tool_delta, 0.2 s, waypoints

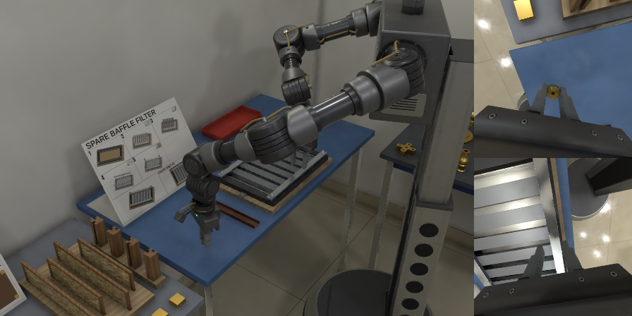R 211 1011 1531, 0 100 0, 82 0 -58, 35. L -105 1043 1164, -1 100 0, -45 0 89, 23. Base. Camera 1949, -1 54 84, 100 1 0

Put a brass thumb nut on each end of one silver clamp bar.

R533475486500500481500 L471513460501499476477 B500500501
